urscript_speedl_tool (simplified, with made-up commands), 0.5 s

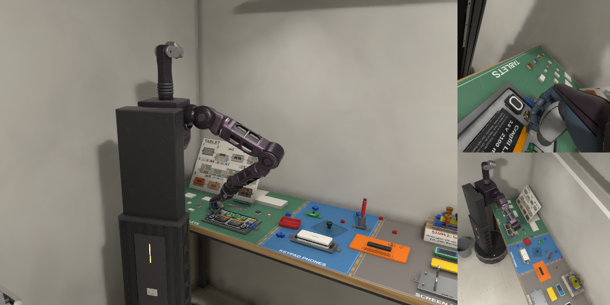R -56 748 1596, 0 100 0, -84 0 55, 0, tips 14 34 90, 17 41 90, 6 37 55, -8 34 50, -18 34 45. Base. Camera 754, 0 27 96, 100 -1 0

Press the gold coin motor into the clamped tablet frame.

speedl(in_tool([0.004, 0.000, 0.001, 0.00, 0.00, 0.00]), a=5)
rq_move(255)
set_thumb([0.000, 0.000, 0.000])
set_index([0.000, 0.000, 0.000])
set_middle([0.000, 0.001, -0.002])
set_ring([-0.001, 0.003, -0.004])
set_little([0.000, 0.001, -0.002])
set_base([0.000, 0.000, 0.000])
